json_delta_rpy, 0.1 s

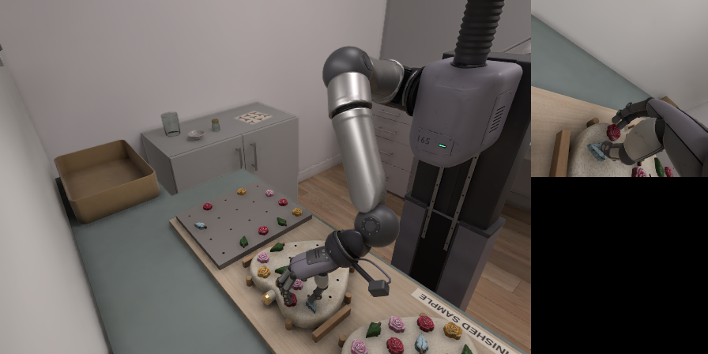R 543 23 76, 11 -8 -99, 76 -63 14, 30, tips 12 20 104, 20 62 105, 6 62 105, -8 34 56. Base. Camera 808 309 569, -49 -71 -51, -81 59 -5

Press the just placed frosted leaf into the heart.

{"arm": {"position": {"x": 1.3, "y": -0.6, "z": 8.6}, "rotation": {"roll": 2.2, "pitch": 2.5, "yaw": -0.5}, "grip": 0.46}}
